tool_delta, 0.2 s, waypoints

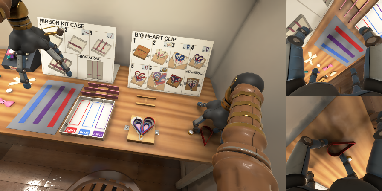R 343 549 304, 0 100 0, -100 0 -1, 63, tips 0 -41 179, 146 0 157, 0 42 179, -142 0 161. L -404 409 497, 0 100 0, 98 0 -19, 195, tips 0 110 179, 110 0 179, 0 -110 179, -110 0 179. Camera 569, 6 74 67, 100 -8 0

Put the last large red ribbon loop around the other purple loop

R500500500500500500493t500504500i500500501m500495500r496500496 L500500500
